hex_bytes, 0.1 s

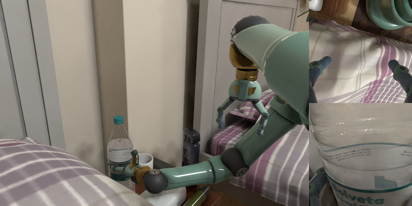R -121 443 699, -70 6 71, 71 2 70, 78, tips 0 -33 98, 0 56 91. L 166 196 426, 0 100 0, 90 0 -43, 61, tips 0 36 96, 0 -36 97. Camera 605, 0 32 95, 100 0 0

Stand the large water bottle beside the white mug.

80080080080080080017980075E8148008E27C680080080080080080042F800800800800800800
